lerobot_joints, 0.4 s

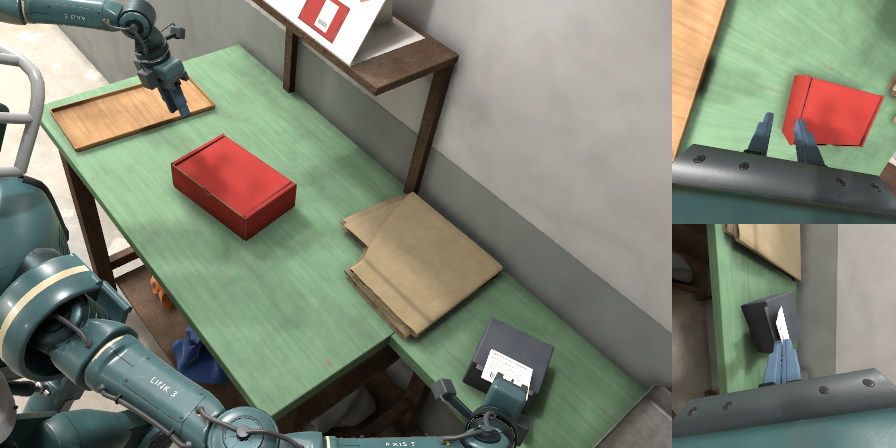R joints 110 84 -109 41 -34 64 -161, 477 -714 931, 84 21 -50, 49 12 86, 0. L joints 124 38 -116 91 -61 69 48, 523 152 947, 18 -25 -95, 3 -97 25, 30. Torso joints 241. Base. Camera -112 -774 1780, 56 41 -72, 67 -73 11
{"right_j1.pos": 109.5, "right_j2.pos": 84.0, "right_j3.pos": -109.1, "right_j4.pos": 40.5, "right_j5.pos": -34.2, "right_j6.pos": 63.6, "right_j7.pos": -160.9, "right_grip.pos": 0, "left_j1.pos": 124.5, "left_j2.pos": 38.3, "left_j3.pos": -115.9, "left_j4.pos": 91.1, "left_j5.pos": -61.1, "left_j6.pos": 69.4, "left_j7.pos": 48.4, "left_grip.pos": 27, "t1.pos": 240.7, "forward.pos": 0.0, "left.pos": 0.0, "turn_left.pos": 0.0}

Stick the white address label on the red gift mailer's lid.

{"right_j1.pos": 122.6, "right_j2.pos": 92.0, "right_j3.pos": -102.6, "right_j4.pos": 63.8, "right_j5.pos": -62.8, "right_j6.pos": 66.1, "right_j7.pos": -135.3, "right_grip.pos": 0, "left_j1.pos": 124.4, "left_j2.pos": 38.3, "left_j3.pos": -115.9, "left_j4.pos": 91.1, "left_j5.pos": -61.1, "left_j6.pos": 69.3, "left_j7.pos": 48.4, "left_grip.pos": 27, "t1.pos": 240.8, "forward.pos": 0.2, "left.pos": 0.0, "turn_left.pos": 0.0}
